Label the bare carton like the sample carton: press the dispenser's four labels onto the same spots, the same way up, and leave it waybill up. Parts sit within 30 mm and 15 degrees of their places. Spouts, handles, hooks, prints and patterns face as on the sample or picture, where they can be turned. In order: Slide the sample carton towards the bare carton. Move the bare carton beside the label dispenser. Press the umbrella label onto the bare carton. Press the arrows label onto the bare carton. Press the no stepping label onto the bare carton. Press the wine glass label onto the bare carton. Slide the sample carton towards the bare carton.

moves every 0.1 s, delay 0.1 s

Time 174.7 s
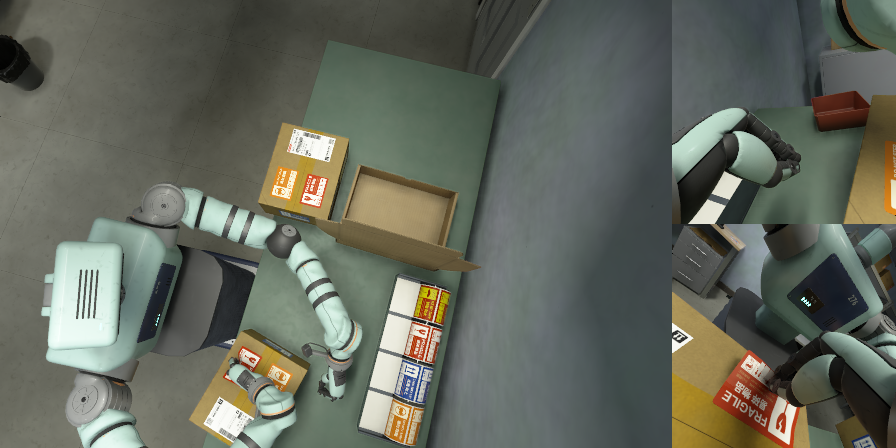C579 R435777211473595515425469558000t513537603i518544606m504546606e418713147 L490773198455583469460512591000t512467603i518460605m503460605e463760292

L500498501500499500500i500498500
hold
hold
R502501499503500506500
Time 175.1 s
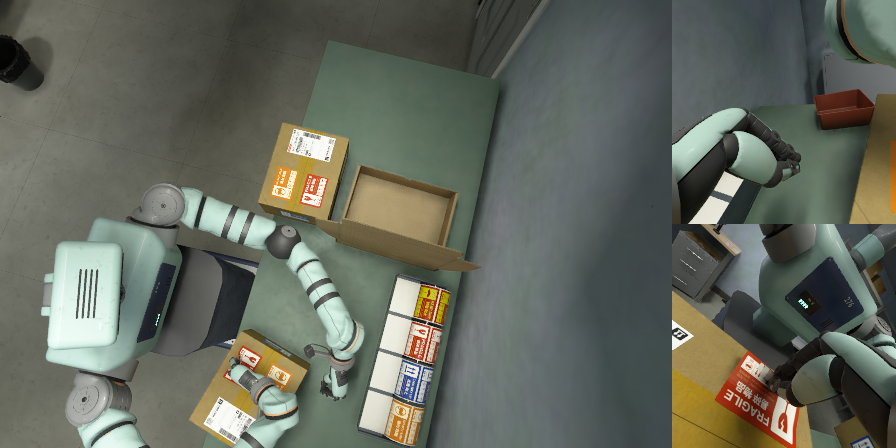C579 R435778211471594517425466557000t513537603i518544606m504546606e419715147 L491773198455583469459512591000t512467603i518460605m503460605e463759292

R504504498506500512500
R503505499506500512500
R502505500505500509500
R500503500503500505500
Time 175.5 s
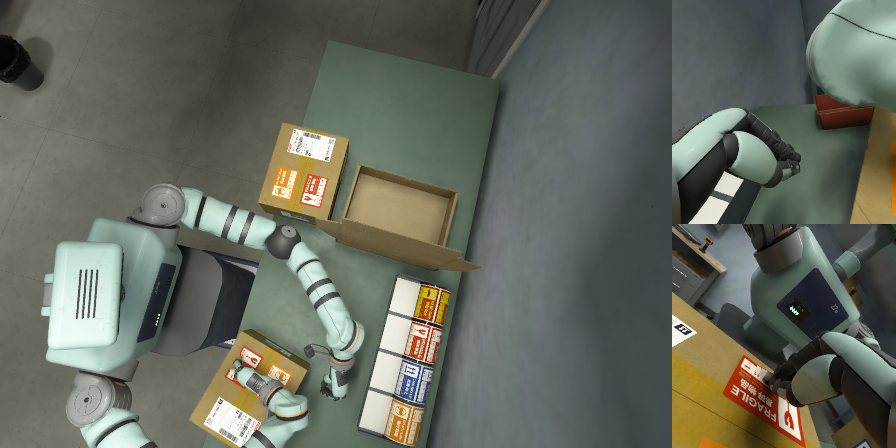C579 R436779210457587524432451554000t513537603i518544606m504546606e422720148 L491773198455583469459512591000t512467603i518460605m503460605e463759292

R499502501
hold
R498501501
hold
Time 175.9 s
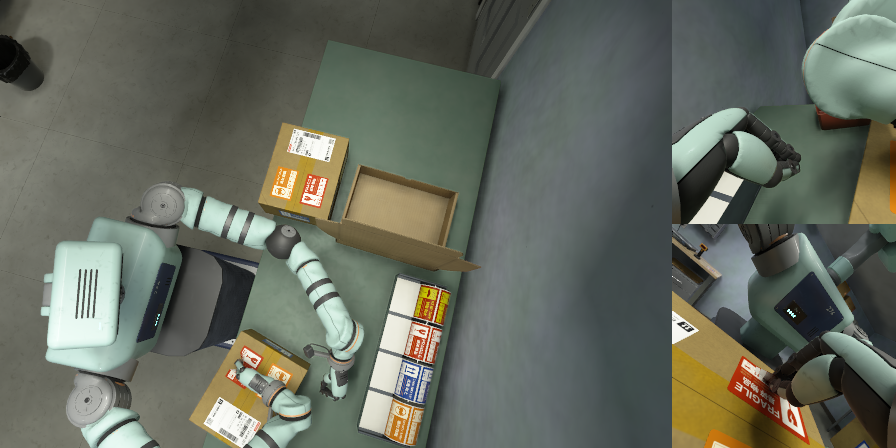C579 R436780210454585526433448553000t513538603i518544606m504547606e423722149 L491773198455584469459512591000t512467603i518460605m503460605e463759292

hold
hold
R498497501
R498494501
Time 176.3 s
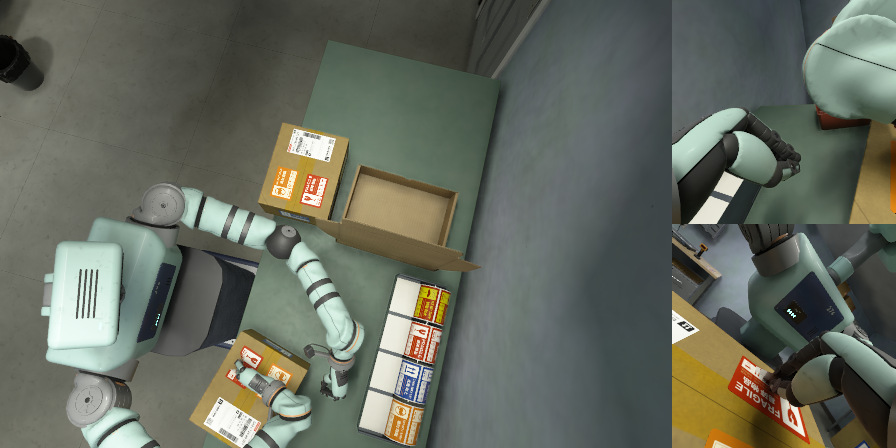C579 R436780210454585526433448553000t513538603i518545606m504547606e423723149 L491773198455583469459512591000t512467603i518460605m503460605e463759292

R499494501
R499495501
hold
hold
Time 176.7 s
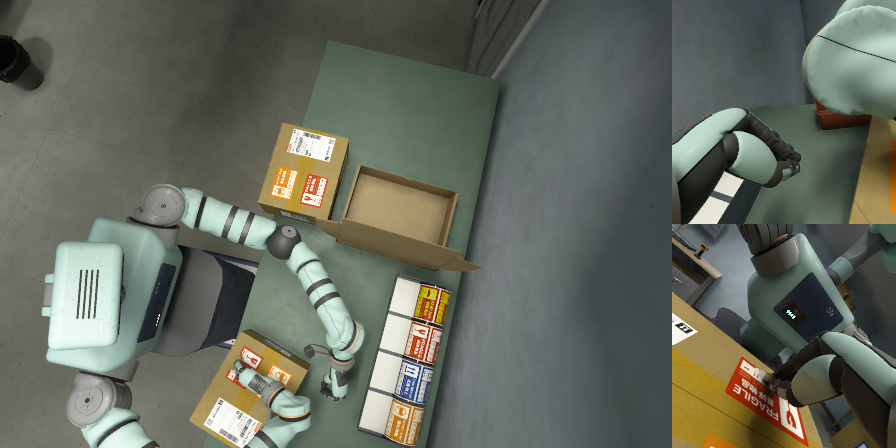C579 R436779210455585526433448553000t513537603i518544606m504546606e423722149 L491773198455584469459512591000t512467603i518460605m503460605e463759292

R498497502497500495500t502509496i499494498m500498499e499490502 L499499502
R498497502494500489500t501503499i500498500m500499500 L499500502
R499496502491500485500t500499500i500501500m500501500
R499496501491500484500t500499500i500501500m500501500 Li500499500
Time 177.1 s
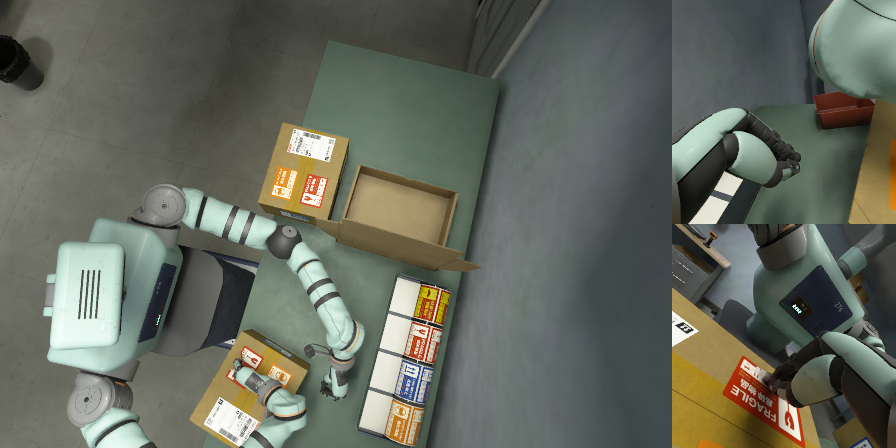C579 R436779210464591520428459556000t513537603i518545606m504547607e422718149 L491774198455583469459512591000t512467603i518460605m503460605e463760292

R499496500491500484500t500498500i500502500m500502499 L498499501
R499495500491500484500t500498500i500503500m500502499
R499493501491500485500t500494500i500507499m500505499
R499489501491500486500t500487501i500512499m500510499
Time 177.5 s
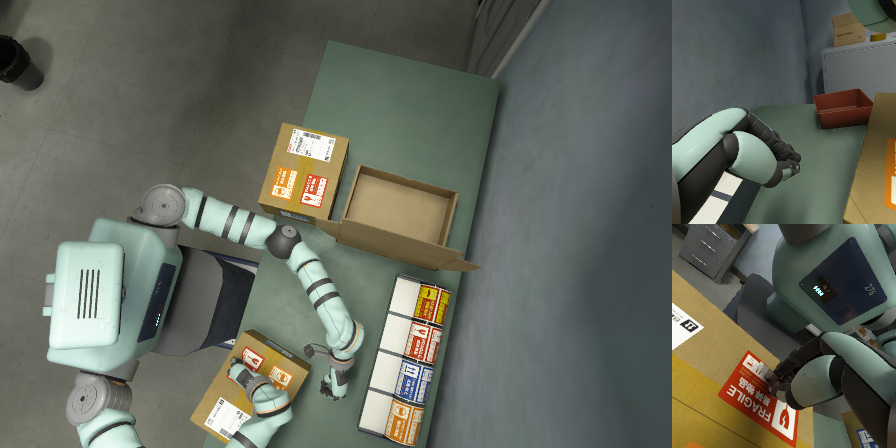C579 R437779210489599507421487560003t513534603i518549607m504550606e417710147 L491774198455583469459512591000t512467603i518460605m503460605e463760292

R498484501493500488500t500484501i500517498m500512498
R498480502495500490500t500489501i499515497m500511498
R498480502496500493500i499505499
R498482502497500496500i500497501 L493499502498501499500
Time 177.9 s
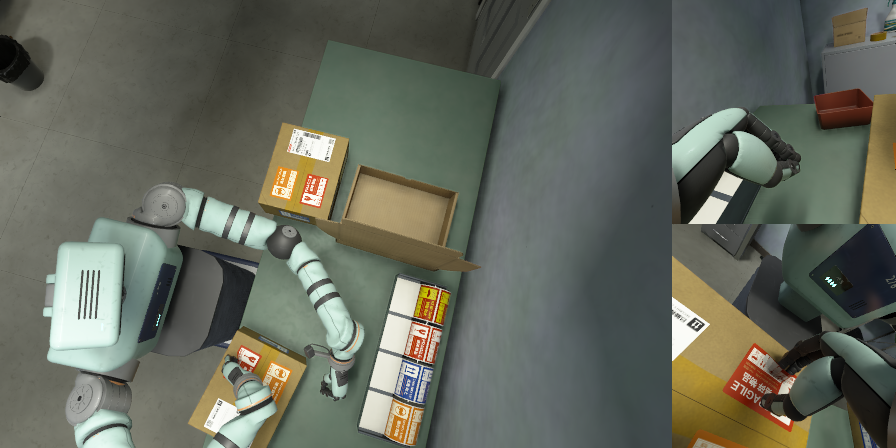C579 R437773209506600497421507560033t513520604i518565604m504566606e412702147 L491774198455583469459512591000t512467603i518460605m503460605e463760292

R499485502499500498500t500499500m500498498 L466503501490505493500
R499489502m500496498 L436506501481509487500e483554527
R498490502i500497500m500496499 L421507503477511485500e472563524
R498491502i500497499m500495499 L434504503481509488500
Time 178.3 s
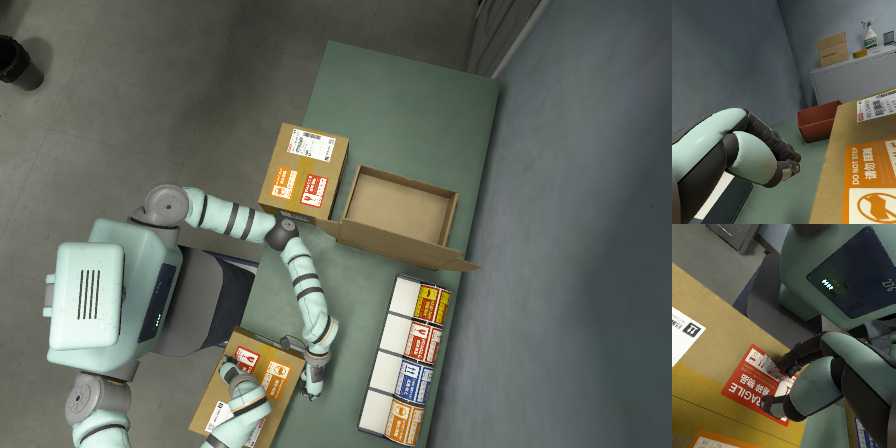C579 R437768209509599495421510560033t513519604i518562606m504565604e410699148 L473776197463582457471534590000t512467603i518460605m503460605e460772299

Rm500495499 L465500502490505495500
Ri500498500m500495499
Ri500500501
Ri500501500m500499501
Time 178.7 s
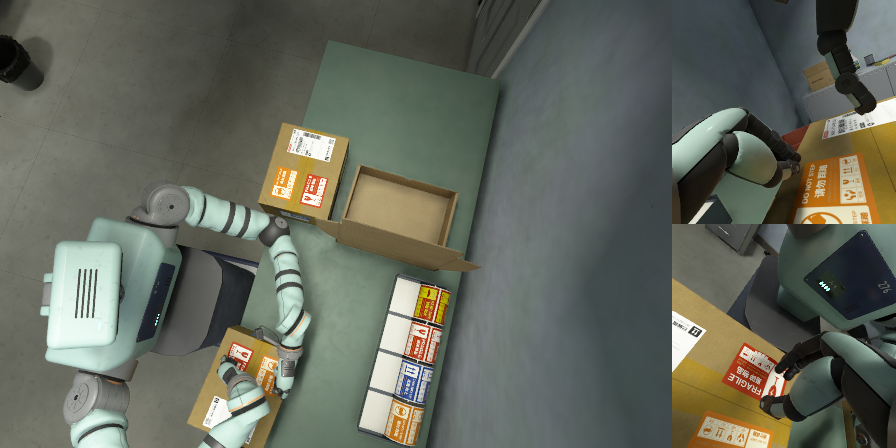C579 R437767209509599495421510560029t513519604i518560605m504560604e409698148 L460777197466579449479547586000t512467603i518460605m503460605e453785303

L499499501
hold
L498499501
hold
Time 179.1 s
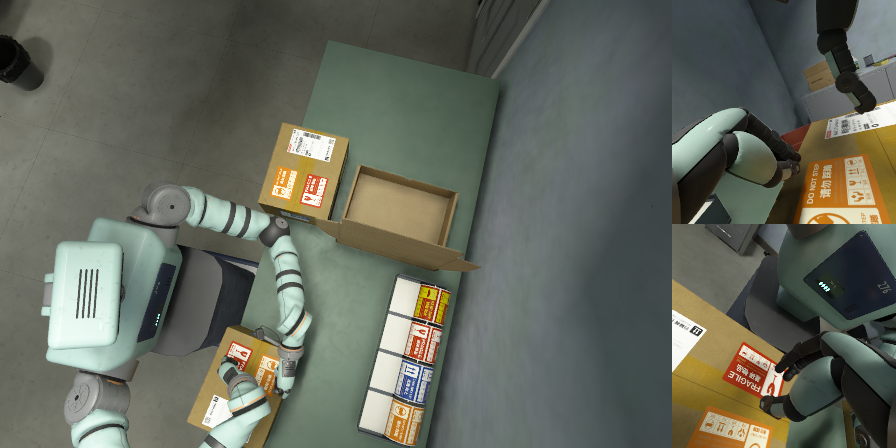C579 R437767209509599495421510560029t513519604i518561605m504560605e409698148 L460777197466579449479547586000t512467603i518460605m503460605e453785303

hold
Rt500497500i500503500m500503500 L508484499502500500500t500498499i501498500
Rt500491500i500508500m500509500 L517468497505499500500t500508502i502488503m500490503
Rt500486500i500513500m500514500 L522457496509499500500t500526503i502468503m499469504
Rt500483500i500516500m500517500 L525450495511499500500t501539501i501455500m500459502
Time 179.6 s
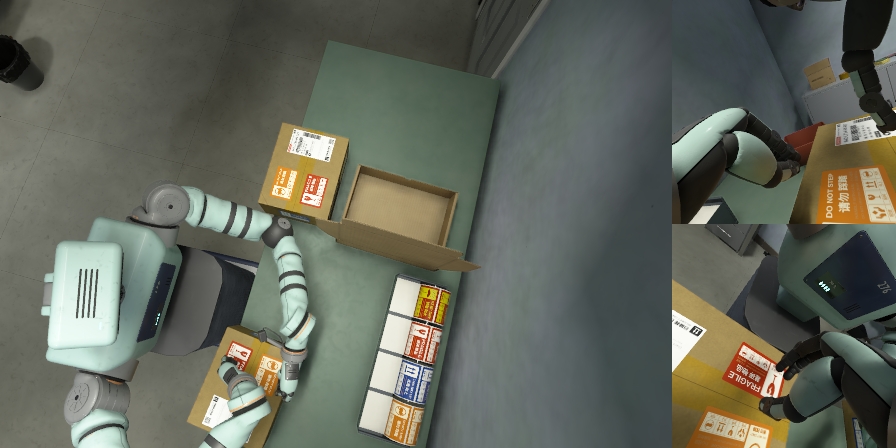C579 R437767210509599495421510560036t513516604i518564605m504564605e409698148 L464771196466581452479544587000t511468604i519459605m503457605e457778301

Rt500485500i500517500m500517500 L523448496513499500500t501536497i499461497m500464498
Rt500484499i500513500m500516500 L519450499514499499500i498475495
Rm500510500 L515454501513498499500i499490497m500490497
Ri500504499 L510459502511498500500
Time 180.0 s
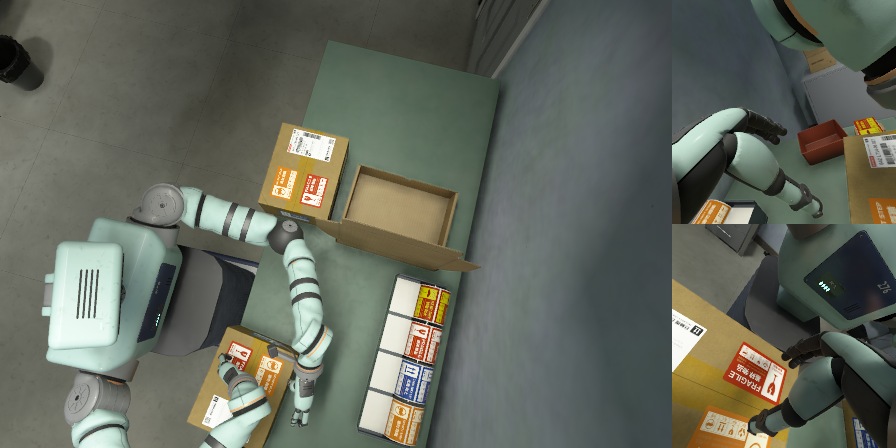C579 R437767209509599495421510560077t513496604i518585605m503585605e409698148 L474750195466588468478525594081t512508604i519413605m503414607e465751293

L506469502509499500500t500501500
L503479502506499500500
L501489502503499499500i499500500
L500496502t500499500
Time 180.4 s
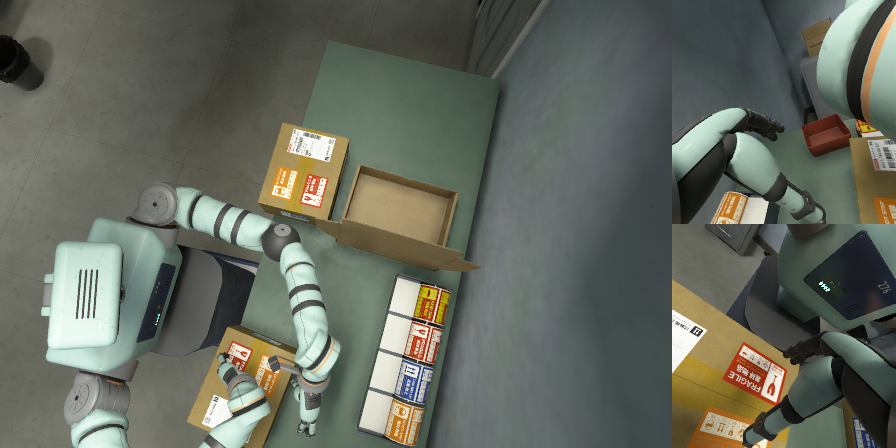C579 R437767209509599495421510560081t513490603i518588605m503589605e409698148 L478736196466592480476512596081t512512603i519411604m503411605e465734287

hold
hold
B500500501
B498503509
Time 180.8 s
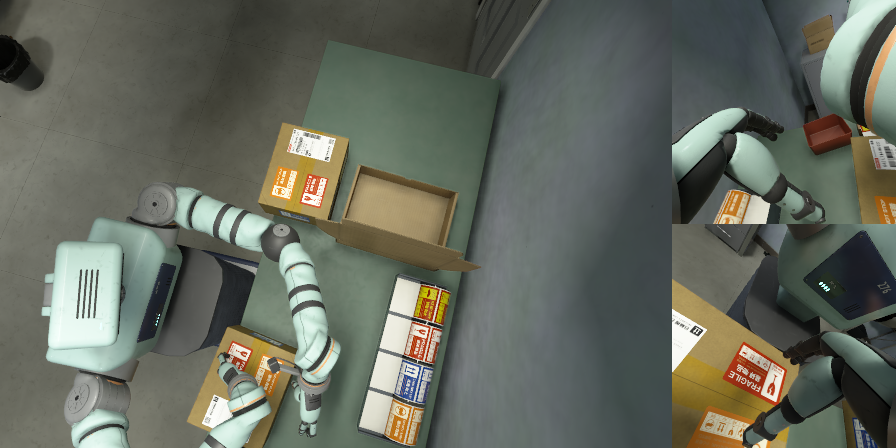C579 R437767209509599495421510560081t513490603i518587605m503589605e409698148 L478736196467592481475511596081t512511603i518410604m503411605e465733287

B495508524
B492514540
B489518553
B487520561
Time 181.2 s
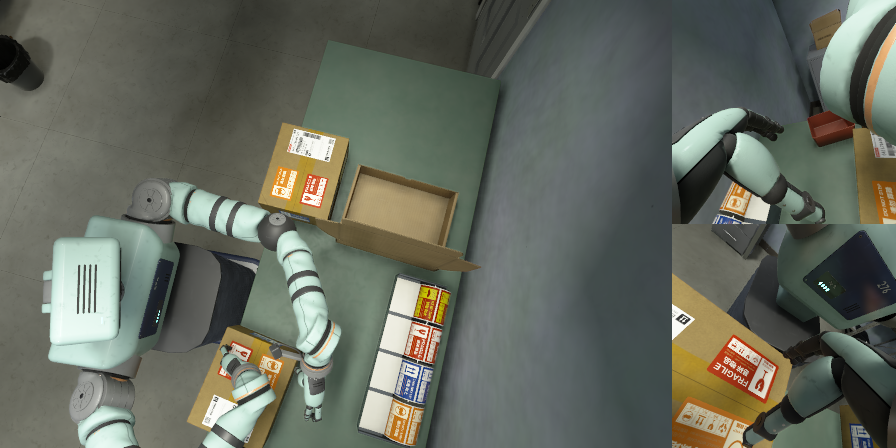C579 R439767217509600497417510555081t513490603i518587605m503589605e416698155 L481736207468593479469511594081t512511603i518410604m503410605e461733298

B486521565
B486521565
B487519559
R499499498 B490516548
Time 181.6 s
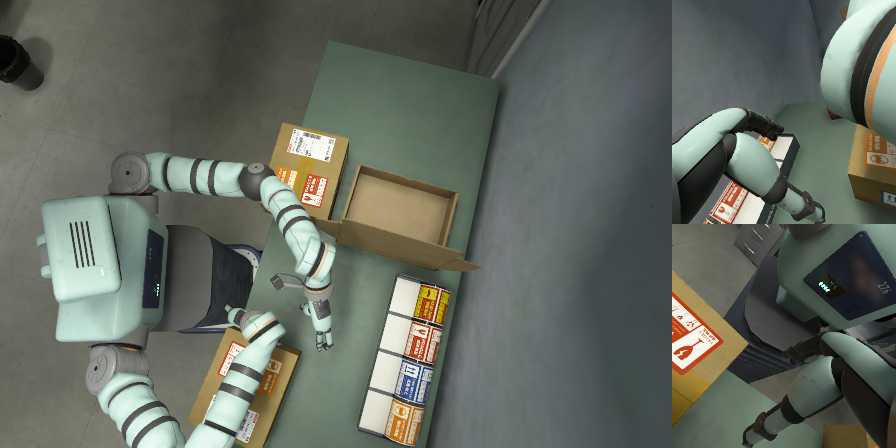C579 R441767245510599498408510537081t513490603i518587605m503589605e431698177 L485736243473592473451511586081t512511603i518410604m503410605e448733326

B493512534
B496506518
hold
hold
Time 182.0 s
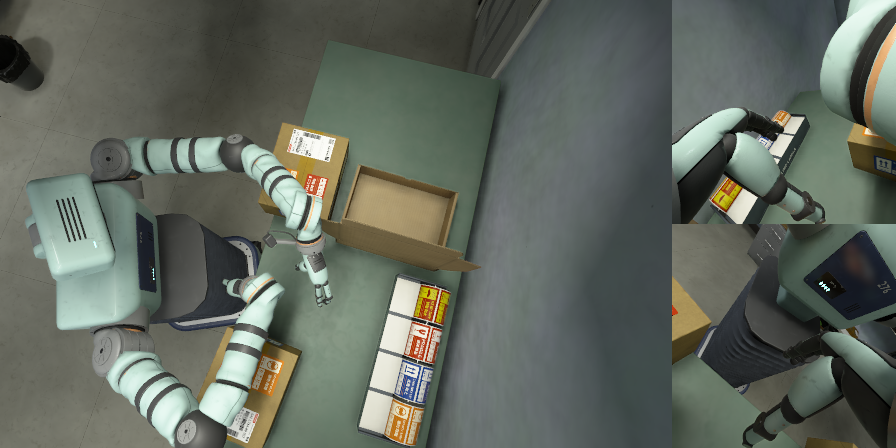C579 R440767260510599499404510527081t513490603i518587605m503590605e437698191 L483735263476592469442512580081t512511603i518410604m503410605e437733341

hold
hold
hold
hold
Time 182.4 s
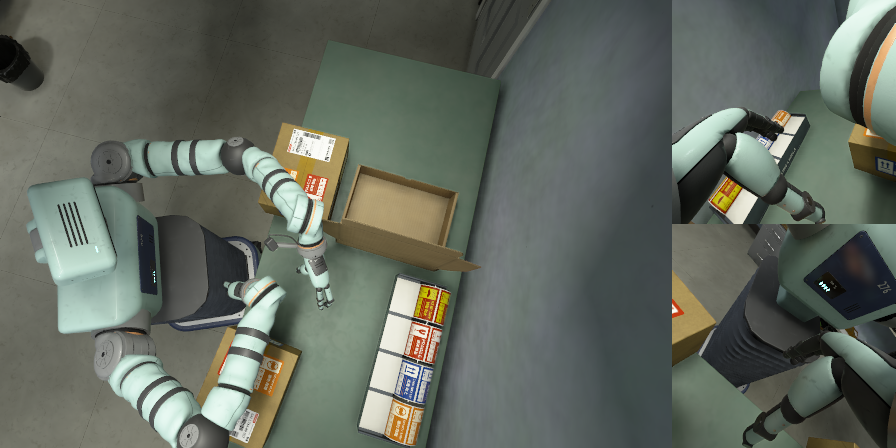C579 R440767258510600499404510527081t513490603i518587605m503590605e437698191 L484736261476592470442511581081t512511603i518410604m503410605e438733341

hold
hold
hold
hold
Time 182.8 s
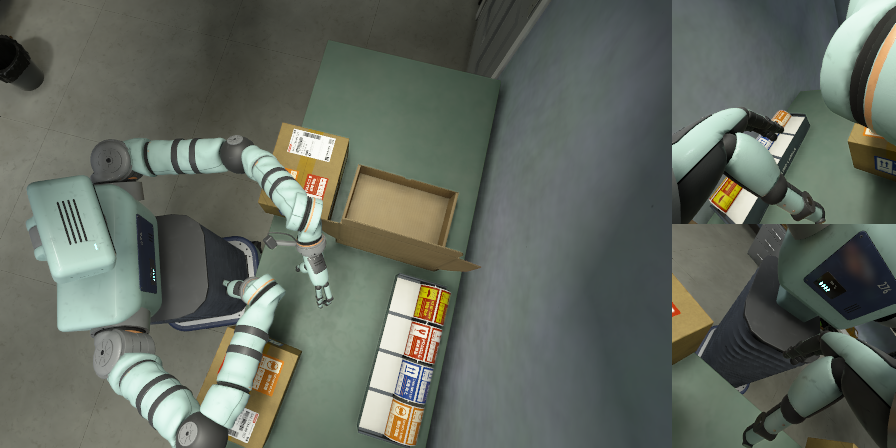C579 R440767259510599499404510527081t513490603i518587605m503590605e437698191 L483736261476592470442511581081t512511603i518410604m503410605e437733341

hold
hold
hold
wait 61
L494490510499499496500
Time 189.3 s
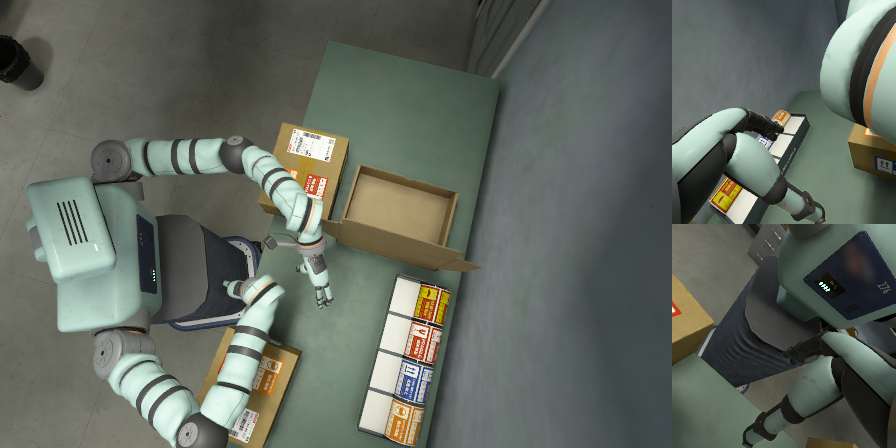C579 R440767259510599499404510527081t513490603i518587605m503590605e437698191 L483736261476592470442511581081t512511603i518410604m503410605e438733341

L490480520499497491500
R500497504499498500500 L489475530499496486500
R501496506499495500500 L488472536499496481500
R503495509499492499500 L489473540500496478500
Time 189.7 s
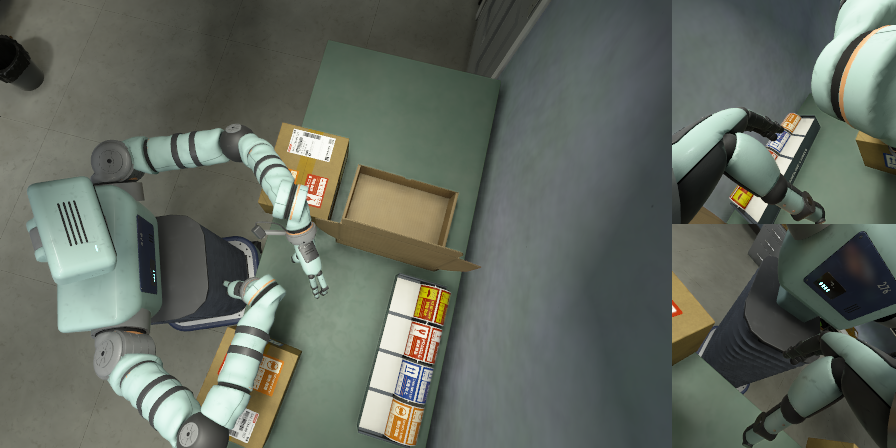C579 R441767259510600499404510526081t513490603i518587605m503590605e437698192 L481729269490594468441520578081t512511603i518410604m503410605e436733351

R506495510498490499500 L490477542501495476500
R507495511498489498500 L492482542503495473500
R507495511499488498500 L494489541504495471500
R507496511499489498500 L495497539505495471500e484525532
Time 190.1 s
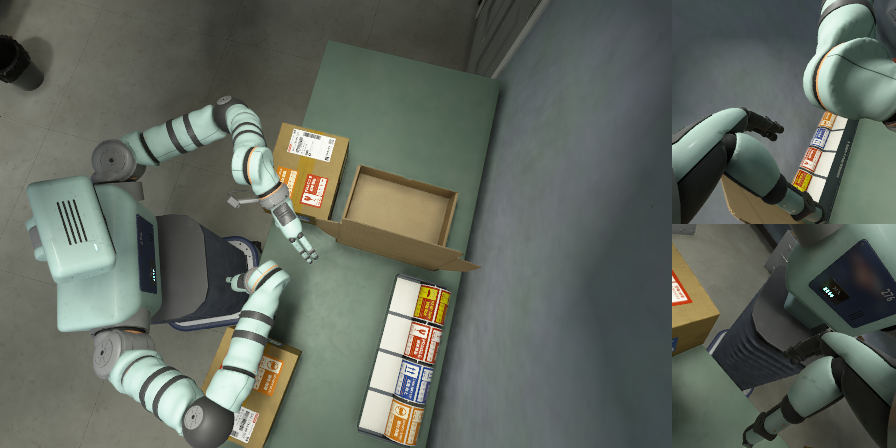C579 R443765263512599498401512511081t513490603i518587605m503590605e440697199 L478719287528592471447540574081t512511603i518410604m503410605e431734369

R508497511499489497500 L497503538507495470500e483532528
R508497510499489497500 L499509536510496469500e480536525
R507497510499490497500 L501514534512496469500e477540522
R506498510499491497500 L502518533514496469500e474544520
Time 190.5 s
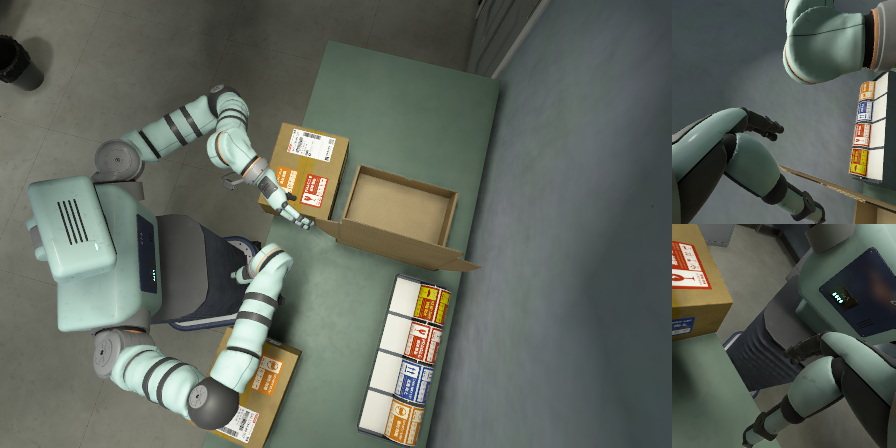C579 R447764268515599499401515494081t513490603i518587605m503590605e442696207 L478720304569571483464553577081t512511603i518410604m503410605e422747383

R506499510499491496500 L503521531515497469500e470546518
R507498510499491496500 L505522530517497470500e466543516
R506498510499490497500 L505523528519497470500
R505499510499491497500 L505523526520498470500
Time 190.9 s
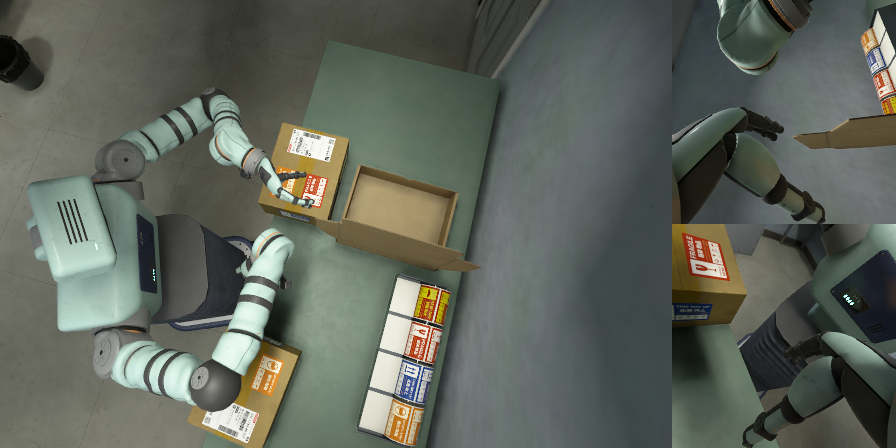C579 R451763273520598500404520480081t513490603i518587605m503590605e443695215 L481728319594533500484546587081t512511603i518410604m503410605e409766391

R505499510500491496500 L506523525521499471500
R505499510500491496500 L507522524522500472500
R505499510500492496500 L507520523523501473500
R505500511500492496500 L507519522524501474500
